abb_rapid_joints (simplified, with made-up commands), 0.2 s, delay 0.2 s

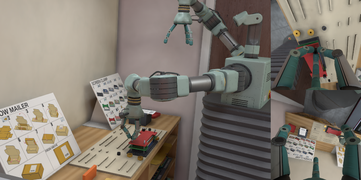R joints 132 9 -81 77 -107 144 112, 382 2 512, 0 0 -100, 0 100 0, 142, tips 0 -82 147, 71 41 147, -71 41 147. L joints 88 71 -97 114 -124 98 41, 413 385 92, 0 0 -100, 88 47 0, 11, tips 0 12 146, 12 -7 146, -12 -7 146. Torso joints 408. Base. Camera -282 1517 577, 51 -84 -20, -85 -53 6
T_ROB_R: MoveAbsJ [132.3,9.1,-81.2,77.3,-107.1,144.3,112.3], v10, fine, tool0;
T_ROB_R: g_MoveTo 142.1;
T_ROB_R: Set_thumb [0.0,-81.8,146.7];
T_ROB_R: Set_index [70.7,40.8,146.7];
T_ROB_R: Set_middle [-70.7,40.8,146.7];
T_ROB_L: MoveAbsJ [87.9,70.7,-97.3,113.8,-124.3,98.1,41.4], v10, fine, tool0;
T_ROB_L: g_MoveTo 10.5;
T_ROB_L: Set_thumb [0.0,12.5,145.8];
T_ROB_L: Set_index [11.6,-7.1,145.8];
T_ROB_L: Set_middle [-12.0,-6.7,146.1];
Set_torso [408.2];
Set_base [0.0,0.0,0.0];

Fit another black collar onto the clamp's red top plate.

T_ROB_L: MoveAbsJ [86.3,70.5,-97.4,113.5,-124.7,96.4,42.2], v40, fine, tool0;
T_ROB_L: g_MoveTo 0.0;
T_ROB_L: Set_thumb [0.0,8.4,144.4];
T_ROB_L: Set_index [4.9,-4.3,142.3];
T_ROB_L: Set_middle [-5.8,-3.6,143.1];
Set_base [0.1,0.1,0.0];
